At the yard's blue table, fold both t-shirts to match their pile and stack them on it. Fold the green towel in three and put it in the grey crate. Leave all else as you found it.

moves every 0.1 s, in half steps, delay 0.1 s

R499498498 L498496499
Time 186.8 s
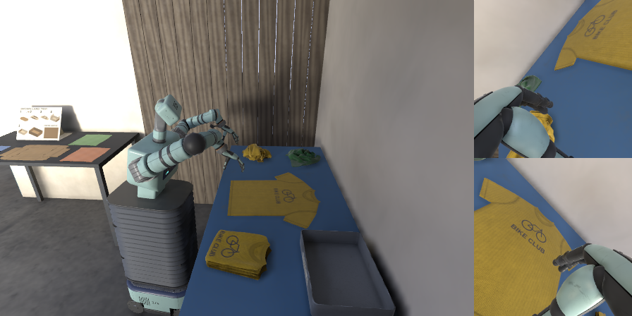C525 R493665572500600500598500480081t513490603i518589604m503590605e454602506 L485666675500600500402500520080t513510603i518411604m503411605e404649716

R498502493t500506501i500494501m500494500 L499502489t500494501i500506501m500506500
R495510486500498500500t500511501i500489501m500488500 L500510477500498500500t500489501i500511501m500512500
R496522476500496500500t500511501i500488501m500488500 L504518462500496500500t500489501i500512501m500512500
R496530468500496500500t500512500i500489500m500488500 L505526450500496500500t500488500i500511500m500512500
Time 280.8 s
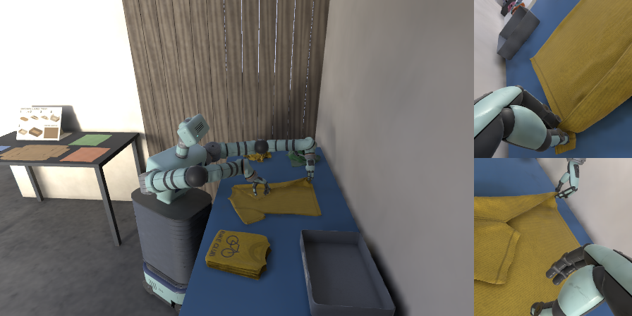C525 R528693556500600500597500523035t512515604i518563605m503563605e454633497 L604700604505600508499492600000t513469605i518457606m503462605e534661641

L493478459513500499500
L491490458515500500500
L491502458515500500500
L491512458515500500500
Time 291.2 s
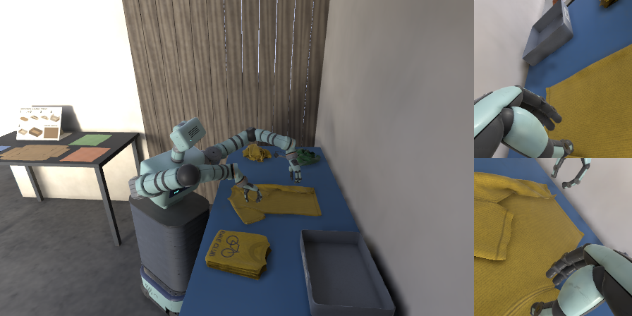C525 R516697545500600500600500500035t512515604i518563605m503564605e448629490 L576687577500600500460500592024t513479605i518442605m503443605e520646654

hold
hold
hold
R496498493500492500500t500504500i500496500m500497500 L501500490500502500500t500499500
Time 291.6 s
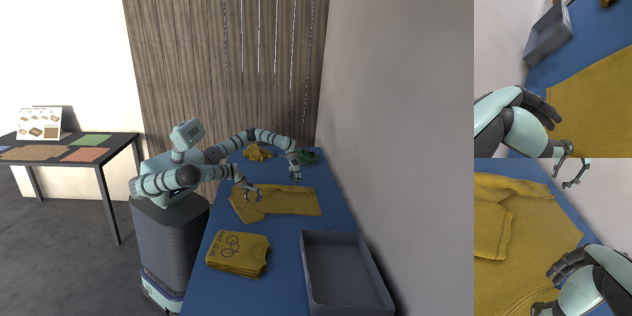C525 R516697546500600500600500501035t512515604i518563605m503564605e448629490 L576687577500600500460500592024t513479605i518442605m503443605e520646654

R493500488500482500500t500505500i500495500m500496500 L505502481501506498500t500494498i500504499m500502499
R492500483500476500500t500505500i500495500m500496500 L510506472501508498500t500498500i500502500m500501500
R493500481500470500500t500505500i500496500m500496500 L513508468501508498500t500494498i500504499m500502499
R491502481500466500500t500502499m500499500 L513508466501510498500t501489497i500507498m500503499
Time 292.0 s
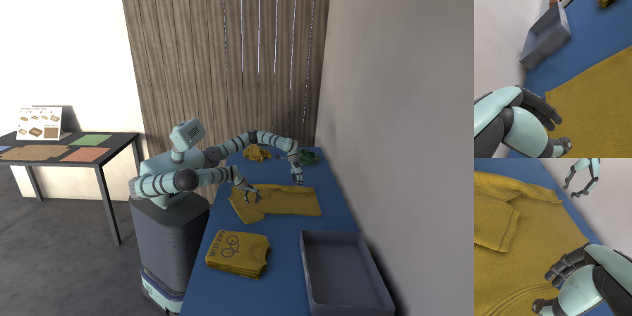C525 R515698543500600500599500515027t513520604i518559605m503560605e446631486 L578689572501600500465500594019t513476604i518445605m503444605e522648651

R491500481501466498500t501514496i500490497m500496499 L514508464501510498500t500502500i500499500m500500501
R491500479501466498500t500501500i500498500m500499500 L514508464501510498500i500497501m500499501
R491500479500466500500t501512497i500492498m500496499 L514508464501510498500t499507502
R491502481500466500500t500495502i500504501m500500501 L514508464499510498500
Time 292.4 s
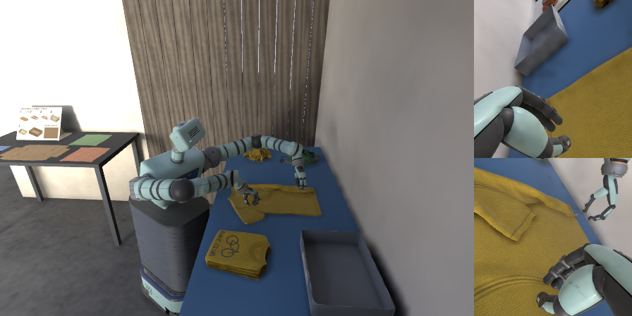C525 R514698539501600500593499537014t513528603i518552604m503557604e443637477 L581691566502600501471500596016t513474603i518446605m503444605e528653643

R491502481500466500500m500500501 L513508466499510496500
R491502481500466500500 L513510466501510496500
R491502481500466500500 L512508464501510498500
R491502479500466500500 L514508464501510498500
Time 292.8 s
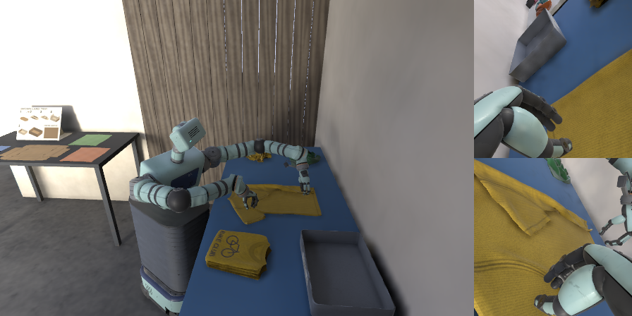C525 R512700534500600500578500563020t513524604i518555605m503557605e441645471 L585694557503600501480500598021t513477604i518444605m503444605e532658635

R491500479500466500500t500499500 L513508466501510498500
R491500481500466500500 L513508466499510498500
R491502481500466500500 L513508466499510498500
R491502481500466500500 L514508464501510496500
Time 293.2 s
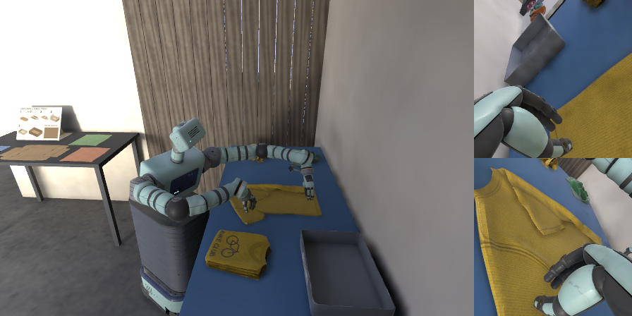C525 R511700530500600500559500581021t513523604i518556605m503557605e439653468 L589697549504600500488500599021t513477604i518444605m503444605e535662625

R491500481500466500500 L514508464501510496500
R491500481500466500500 L513508466501510498500
R491502481500466500500 L514508464499510498500
R491502481498466499500 L512508464499510496500
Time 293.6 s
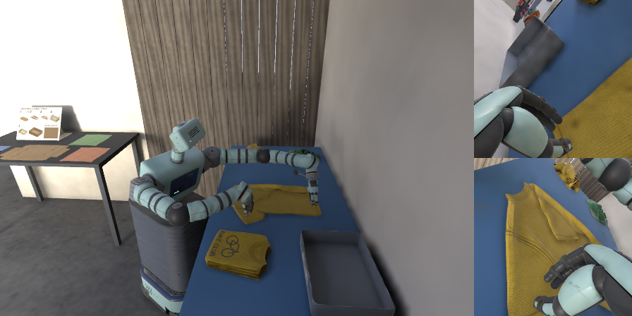C525 R510701526500600501539499592021t513523604i518556605m503557605e440659467 L592699542505600500495500600021t513477604i518444605m503444605e536664612

R493500481498468499500 L511508468501508496500
R494500486500476500500 L509504475501506498500
R494500490500484500500 L503502482501506498500
R495498495500490500500
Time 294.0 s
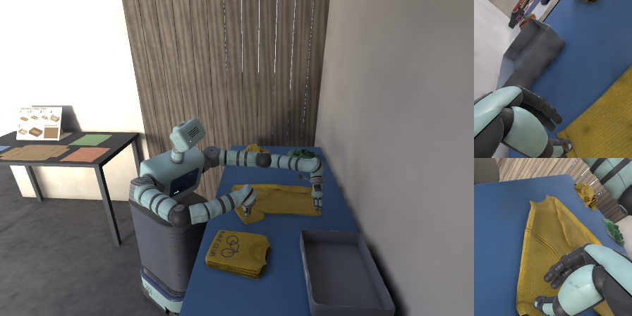C525 R509702522500600501515499599021t513523604i518556605m503557605e441662469 L596702534506600500502500600021t513477604i518444605m503444605e535664598

hold
L493496502
hold
R496498501 L494498500
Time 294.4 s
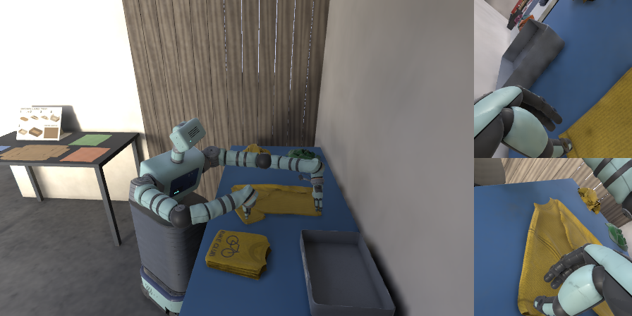C525 R508702521500600501512499599021t513523604i518556605m503557605e441662469 L597702534507600500503500600021t513477604i518444605m503444605e534664594

R496508499e501502502 L493508502
R496520499 L493518502499500502500
R498522499 L495522503
R496522499 L494522500501500502500
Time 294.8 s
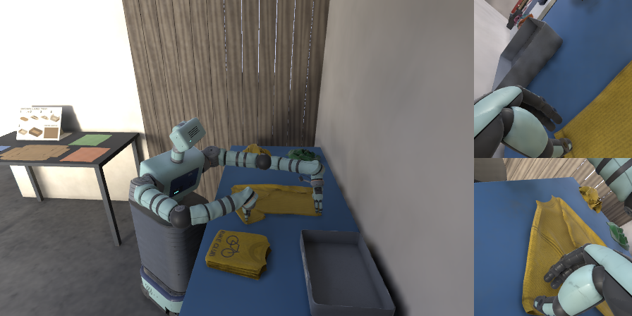C525 R508705521500600501512499599021t513523604i518556605m503557605e441663469 L597705534506600500503500600021t513477604i518444605m503444605e534664593

R496518499 L494516500
R496512499 L491510502
R498504501
R498500501m500499500 L491498504
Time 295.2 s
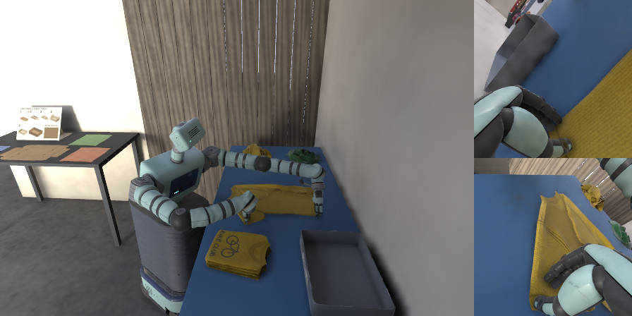C525 R508709521500600501512499599021t513523604i518556605m503557605e441666469 L597709533505600500503500600021t513477604i518444605m503444605e532665588

hold
hold
R498500501t500502500i500499500m500497500 L493498504t500498500i500503500m500503500
R499500504t500505500i500496500m500495500 L492498508t500495500i500505500m500505500
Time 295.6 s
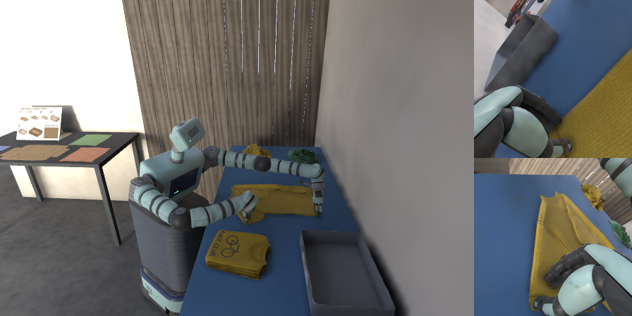C525 R508709521500600501512499599021t513523604i518556605m503556605e441666469 L597709534505600500503500600020t512477604i518444605m503444605e532665588

R498500506m500495500 L492498508m500505500
R498500508t500505500i500496500m500495500 L494498509i500505500m500505500
R498500506t500505500i500496500m500495500 L494498509t500496500i500505500m500505500
R498500506t500505500m500495500 L494498509i500505500m500505500
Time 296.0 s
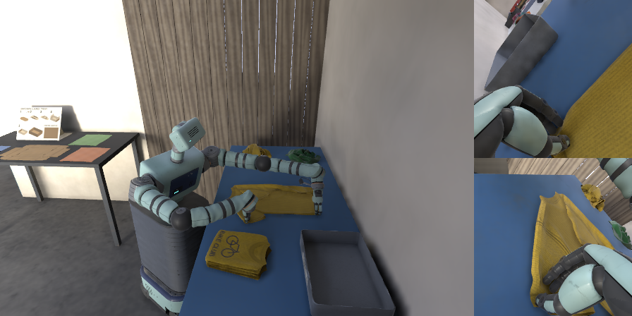C525 R508709522500600500512500599011t513527605i518551605m503550605e442666469 L597709535505600500503500600010t512472604i518449605m503449605e533666590

R498500506t500505500i500496501m500495500 L494498509t500497501i500506500m500505500
R498500506t500505500i500496500m500495500 L494498509t500497501i500506500m500506500
Rt500506500i500495500m500495500 Lt500496500i500506499m500506499
Rt501506500i500495500m500495500 Lt500494500i500507499m500506500
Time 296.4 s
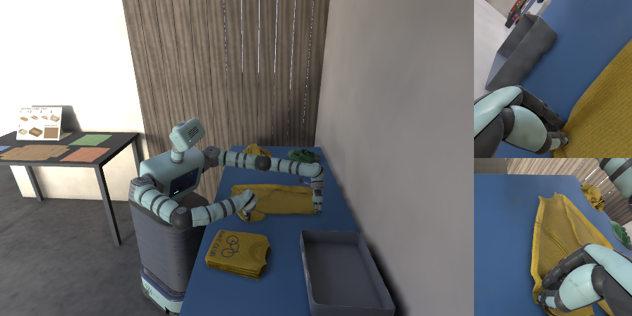C525 R509709524500600501512499599002t512531605i518546605m503544605e442666470 L597709536505600500503500600001t512469605i518454606m503455606e534666593

Rt501507500i500495500m500495500 L493500502t500493500i500507498m500506499
Rt501508499i500494499m500495500 Lt501491497i499507498m500504498
Rt501511497i500494498m500497498 Lt503475489i497517492m501510494
Rt503525490i498484493m501491495 Lt505463478i496525486m502515491
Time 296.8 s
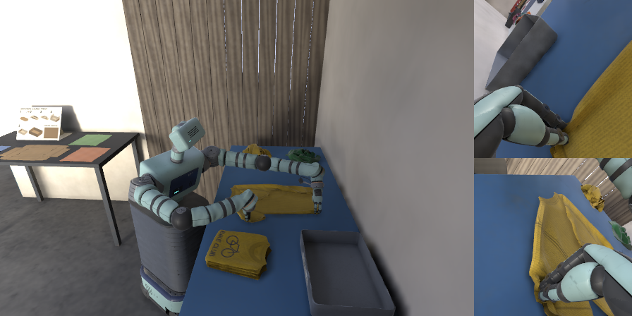C525 R509709524500600501512499599000t512535606i518542606m503540606e442666470 L597709536505600500503500600000t512468606i519456606m503457606e534666593

Rt505537480i497477487m502487492 Lt506459475i496527484m502515491
Rt507539477i496475485m502486492 Lt506460476
Lm502514492
R498496501 L493498502498500499500
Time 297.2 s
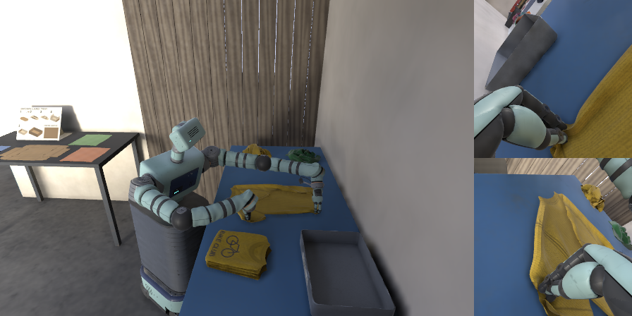C525 R509709524500600501512499599000t511543603i518539604m503537604e442666470 L597709536505600500503500600000t512467605i518458606m503459605e534666593

R499484510500502500500t507532479 L492494506
R501472521501502498500 L493490511496500499500
R500460531502502494500 L494484513494500500500
R500450537502504494500 L496480515492500500500
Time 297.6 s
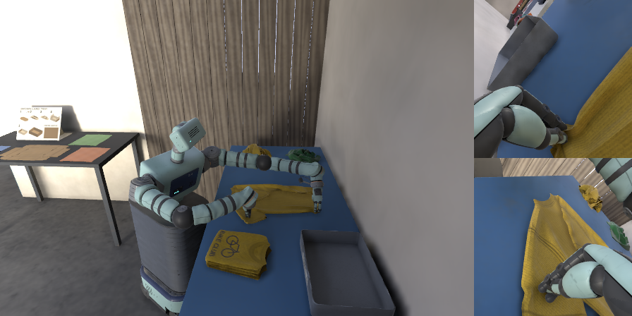C525 R509707526501600501513499599000t511544603i518539604m503536604e443664471 L597709537505600499503501600000t512467605i518458605m503459606e534667596

R500448539504504495500 L493478517492500500500
R501452542504502495500t501494502i500503501m500507502 L493478517492500500500
R501454542504502495500t502490502m499510504 L495480517492500500500
R501454542504504495500t502491502e514472518 L497482518492500500500
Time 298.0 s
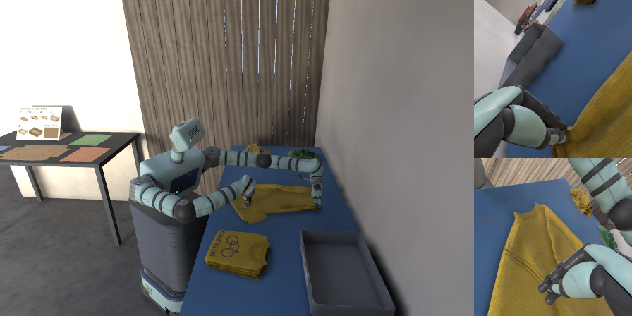C525 R510695536505600502516497599000t511545603i518541605m504533601e445659473 L597704540505600492503508600000t511467605i518458605m503459606e535667603

R501452544504504495500i499500500 L495482517492500500500
R502448546502504494500t501500499i499495498m499506503 L496480515492500500500e501494511
R501448548502504494500i500495498 L497478518492500500500
R501450548504504495500t500497500i501498499m499507504 L497478518492500500500
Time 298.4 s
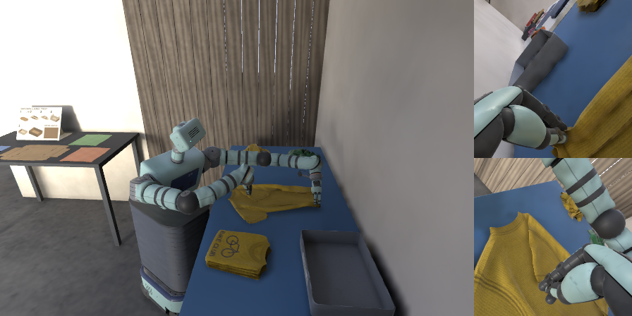C525 R512685546509600503518495598000t512544602i518541605m504533600e447652477 L598701544505599486503514599000t511467605i518458605m503459606e536667609

R501458548504502495500t500495501i501500500m498508505 L497484518491500502500
R501466548504502493500t499495501m498507505 L497488518491500502500
R503480549504504493500t499496501 L497492520492500500500
R503494551502504492500 L497494520492500500500
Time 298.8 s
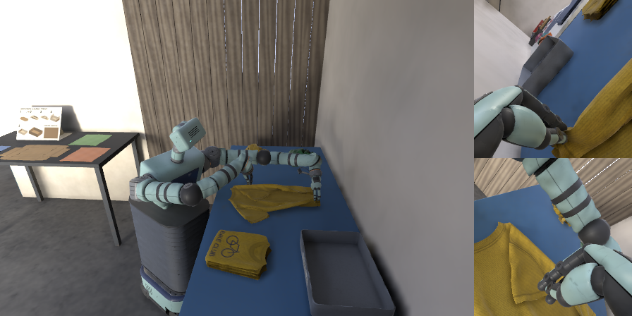C525 R513677557514599506520492598000t512544601i520540605m504533601e450646483 L598698548504598479503521598000t511467605i518458605m503459606e536667613

R500512552502506492500t498496501 L498500522490500499500
R501526550504506493500t498496500i501501500 L498504522487500501500
R503536551504504493500 L498506522487500501500
R501540548503504490500t498495500 L498508522490500499500
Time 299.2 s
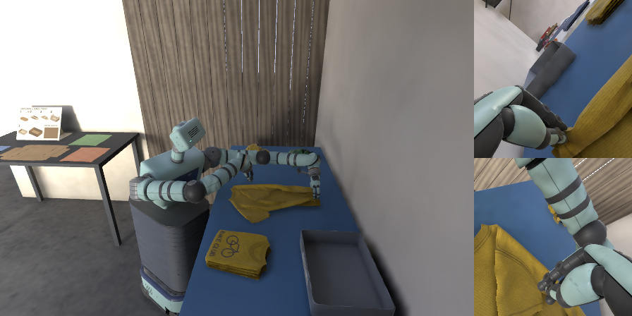C525 R514681568519598507524489596000t512544600i520540605m504533601e453647489 L599699552504596471503529596000t511467605i518458605m503459606e535669618

R500540546503506490500t497495501i501502501e513514522 L496510522490500499500
R501540542504506493500t497495501m497508505e512514524 L497508520492500500500
R500542539504504495500i501502501 L498508516492500500500e497524497
R500544537502504494500 L498510516492500500500e497528495
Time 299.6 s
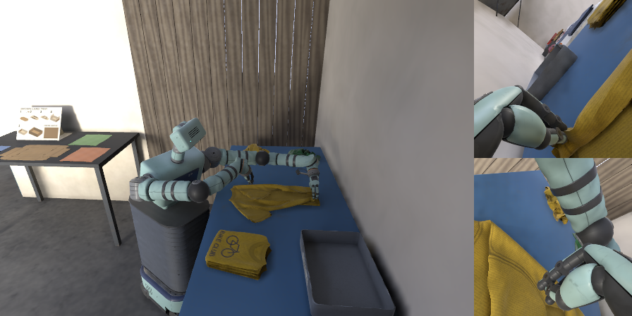C525 R516689578524597508527486595000t512543600i521540605m504532600e456649494 L599701556504594465503535594000t511467605i518458605m503459606e534673623

R501548535502504494500t496495501 L498514516491500502500e496526493
R500544531502504494500i501502501 L498512514492500500500
R498536522502504494500 L495510509494500498500
R498524514t496495501 L494504507496500499500
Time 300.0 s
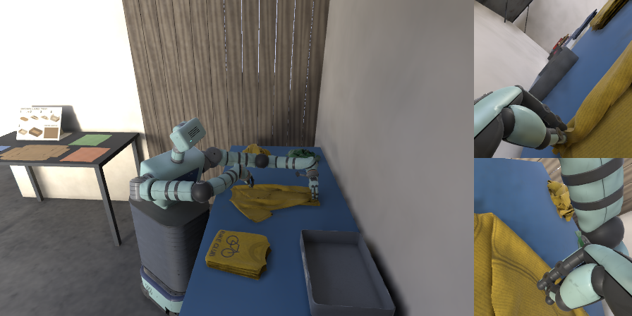C525 R517701586528596508529483594000t512543599i521541605m504532601e458653499 L600705560504591459503541591000t511467605i518459605m503459606e533678624

R496508507
R496500501i501501500
L496496499
Rt495495501
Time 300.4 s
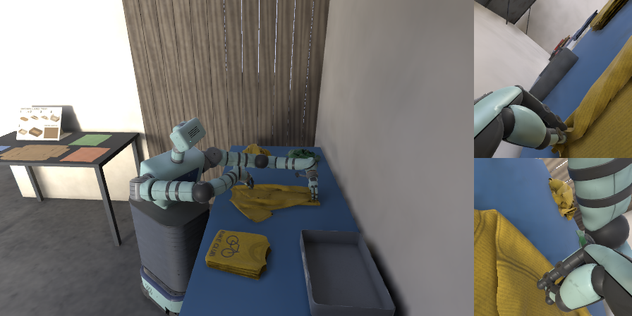C525 R517704587529595508529483594000t513543599i521541605m504532601e459655501 L600706560504590458503542591000t511467605i518459605m503459606e533679625

Ri501502501
hold
hold
L494496500
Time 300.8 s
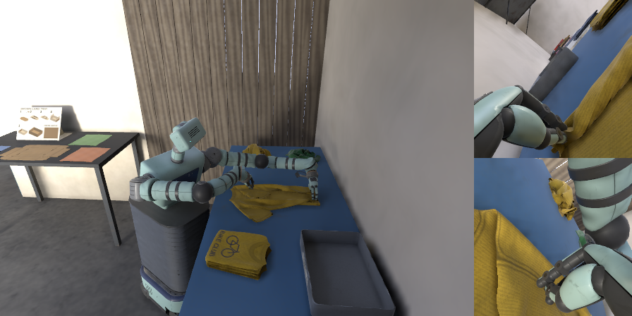C525 R517704587529595508529483594000t513543599i523543606m504532601e459655501 L600706560504591458503542591000t511467605i518459605m503459606e533679625

Rm498508505
hold
hold
R495486488499498502500t495495501m497508505 L494488492504500501500
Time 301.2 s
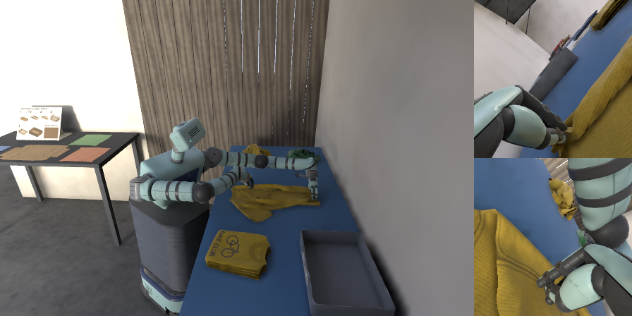C525 R517704587529595508529483594000t513543599i523543606m504533601e459655501 L600706560504591458503542591000t511467605i518459605m503459606e533679625

R493474473498496506500t495488502i500504501m497512505 L492482483508500500500
R493464459497494510500t495478503i501514503m497524507 L490476475513500499500
R493460450495494511500t495473503i500519503m498524504 L489472470515500500500i496525485
R494464447495494511500t498480502i499516501m499516501 L489474470517500498500
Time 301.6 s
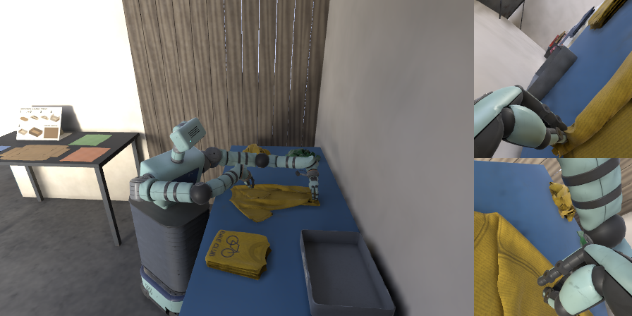C525 R516698581524597508527486595005t510531601i523549607m501547606e458654497 L599703556504593464503536593000t511466605i518459605m503459606e534677623

R494472445495492511500t501490501i499512500m501509499 L489482472517500498500
R495482443495492511500i499504499 L491488473515500500500
R497490441494494513500t502499501i498501498m502503499 L491494473515498500500
R502496440496496514500t502500501i497499498 L491498473513500499500
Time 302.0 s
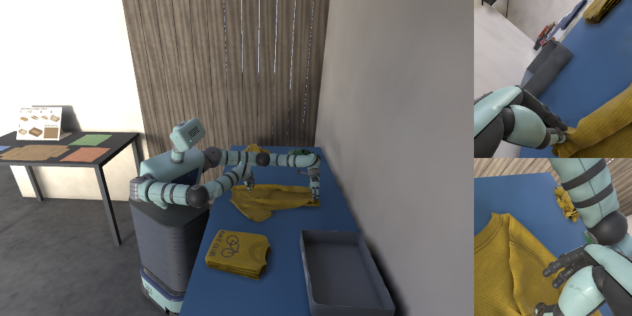C525 R515694568515599505523492597032t510517602i522563608m502560606e455653490 L598700550504597476503524597000t511466605i518459605m503459606e535672618

R504498439497496512500i497499499 L491500473511500499500
R505498437495494509500t501501501 L491504473511500499500m502515491
R507498436495494509500t501501501 L490506475511500499500
R507500438495496511500i500499499 L492506477511500499500
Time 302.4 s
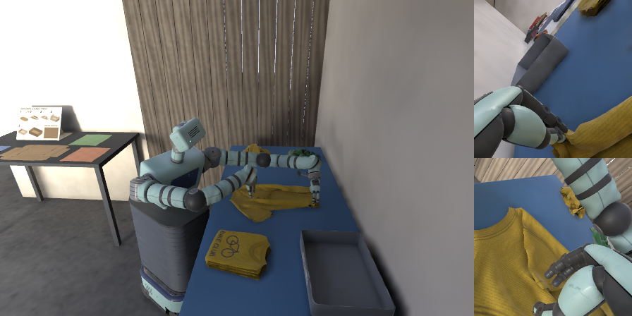C525 R516694554507600503519496598032t511517603i519561606m503561605e453655486 L597701544505599485503515599000t511465605i518462604m503459606e536671612

R507500438495496511500 L492508477511500499500
R504504439496494507500t501501501i499500499e497502495 L493508479511500499500
R502508440 L493510479511500499500
R500514440498496499500i499500500 L495512480511500499500
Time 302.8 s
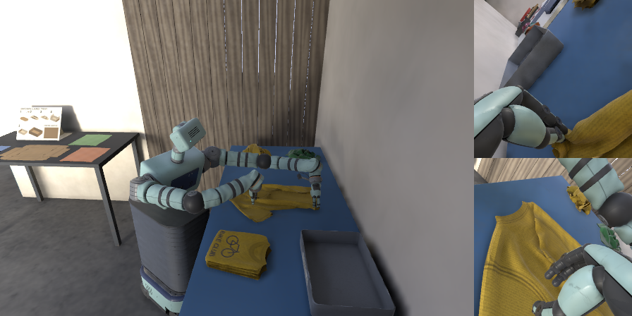C525 R517695540500600501516499599030t512518604i518561605m503561605e452656484 L596704540505600493503507600000t511465605i518462604m503459606e535669605

R499520442500496500500 L495512482508500500500
R500516454500496500500 L494510486506500500500
R498510470 L494506492504500499500
R497504487 L494500498502498499500
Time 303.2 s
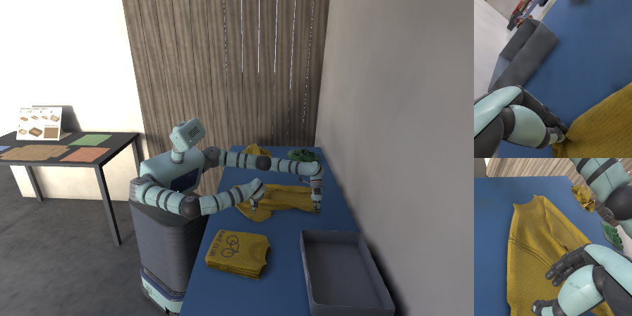C525 R518699529500600501513499599030t512518604i518561605m503561605e450659480 L596708536505600499503501600000t511465605i518462604m503458606e534668597

hold
hold
hold
hold
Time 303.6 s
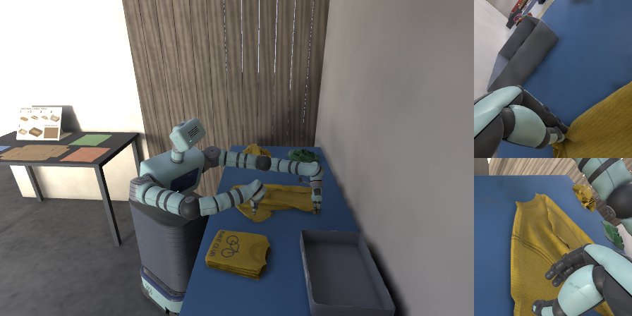C525 R518700528500600500513500599030t512518604i518560605m503561605e449660479 L596708536505600500503500600000t511465605i518462604m503458606e534668596

hold
L493498502
hold
hold
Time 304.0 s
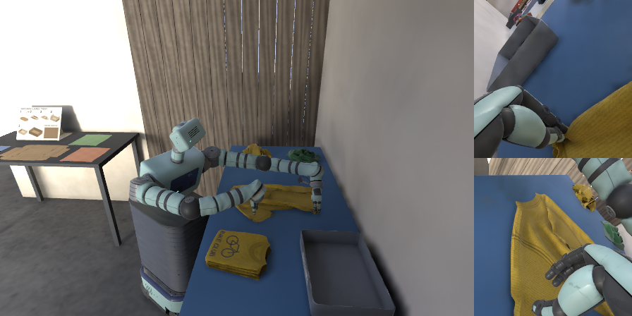C525 R518700528500600500513500599030t512518604i518560605m503561605e449660479 L596708536505600500503500600000t511465605i518462604m503458606e534668596

hold
R500508500500496500500
R502520499500490500500
R504526499500486500500e517534528
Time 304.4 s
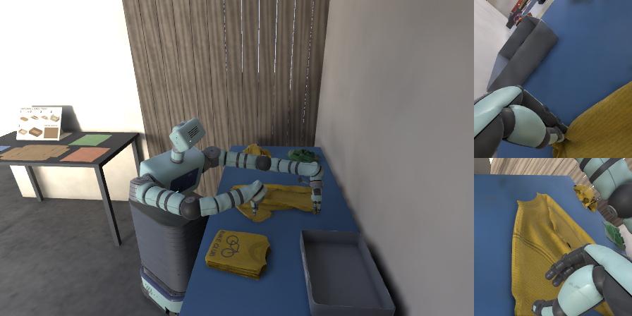C525 R518701528500600500512500599030t512518604i518560605m503561605e450660480 L596708536505600500503500600000t511465605i518462604m503458606e534668597

R506528500500484500500
R502526501500486500500
R498518501498492499500
R496510501e505520512 L491496502
